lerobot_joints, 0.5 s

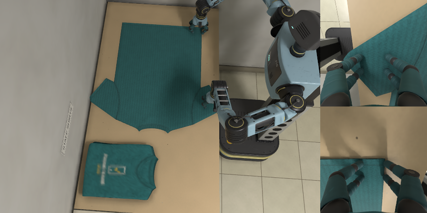R joints 98 70 -124 96 -91 63 26, 448 -397 15, 1 0 -100, -100 0 -1, 43, tips 19 -29 131, 19 30 131, -19 30 131, -19 -29 131. L joints 95 33 -121 118 -101 63 86, 363 97 16, 0 0 -100, 100 0 0, 47, tips 19 32 131, 19 -31 131, -19 -31 131, -19 32 131. Torso joints 685. Base. Camera 623 810 1651, 1 -38 -92, -100 -7 1
{"right_j1.pos": 97.8, "right_j2.pos": 70.1, "right_j3.pos": -123.9, "right_j4.pos": 96.1, "right_j5.pos": -90.6, "right_j6.pos": 63.0, "right_j7.pos": 25.6, "right_grip.pos": 38, "right_thumb_x.pos": 18.6, "right_thumb_y.pos": -29.1, "right_thumb_z.pos": 130.6, "right_index_x.pos": 18.6, "right_index_y.pos": 29.7, "right_index_z.pos": 130.7, "right_middle_x.pos": -18.6, "right_middle_y.pos": 29.5, "right_middle_z.pos": 130.7, "right_ring_x.pos": -18.6, "right_ring_y.pos": -29.4, "right_ring_z.pos": 130.6, "left_j1.pos": 94.7, "left_j2.pos": 32.9, "left_j3.pos": -120.8, "left_j4.pos": 117.6, "left_j5.pos": -100.5, "left_j6.pos": 63.1, "left_j7.pos": 86.3, "left_grip.pos": 42, "left_thumb_x.pos": 18.6, "left_thumb_y.pos": 32.0, "left_thumb_z.pos": 131.3, "left_index_x.pos": 18.6, "left_index_y.pos": -31.5, "left_index_z.pos": 130.8, "left_middle_x.pos": -18.6, "left_middle_y.pos": -31.5, "left_middle_z.pos": 130.8, "left_ring_x.pos": -18.6, "left_ring_y.pos": 31.7, "left_ring_z.pos": 130.8, "t1.pos": 684.7, "forward.pos": 0.0, "left.pos": 0.0, "turn_left.pos": 0.0}

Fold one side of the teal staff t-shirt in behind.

{"right_j1.pos": 97.4, "right_j2.pos": 69.6, "right_j3.pos": -123.9, "right_j4.pos": 95.4, "right_j5.pos": -90.2, "right_j6.pos": 62.9, "right_j7.pos": 25.2, "right_grip.pos": 30, "right_thumb_x.pos": 18.6, "right_thumb_y.pos": -24.3, "right_thumb_z.pos": 129.7, "right_index_x.pos": 18.6, "right_index_y.pos": 22.2, "right_index_z.pos": 129.2, "right_middle_x.pos": -18.6, "right_middle_y.pos": 22.0, "right_middle_z.pos": 129.2, "right_ring_x.pos": -18.6, "right_ring_y.pos": -21.7, "right_ring_z.pos": 129.6, "left_j1.pos": 94.4, "left_j2.pos": 32.6, "left_j3.pos": -120.9, "left_j4.pos": 117.2, "left_j5.pos": -100.6, "left_j6.pos": 63.0, "left_j7.pos": 86.3, "left_grip.pos": 32, "left_thumb_x.pos": 18.6, "left_thumb_y.pos": 26.0, "left_thumb_z.pos": 129.7, "left_index_x.pos": 18.6, "left_index_y.pos": -22.3, "left_index_z.pos": 129.2, "left_middle_x.pos": -18.6, "left_middle_y.pos": -22.3, "left_middle_z.pos": 129.3, "left_ring_x.pos": -18.6, "left_ring_y.pos": 22.7, "left_ring_z.pos": 129.3, "t1.pos": 684.4, "forward.pos": 0.1, "left.pos": -0.2, "turn_left.pos": 0.0}
